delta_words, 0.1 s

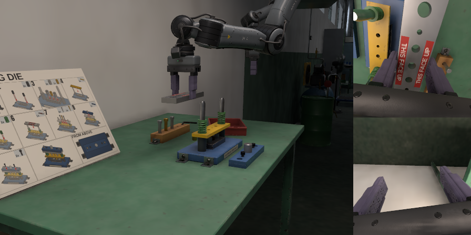R 416 92 1869, 0 100 0, -27 0 -96, 94. L 23 126 1091, 1 100 0, -88 1 47, 50. Base. Camera 1160, 0 18 98, 100 0 0

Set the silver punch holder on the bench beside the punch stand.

R near 1 L left 29 down 32 away 5 tipaway 0 close 10 B500500500
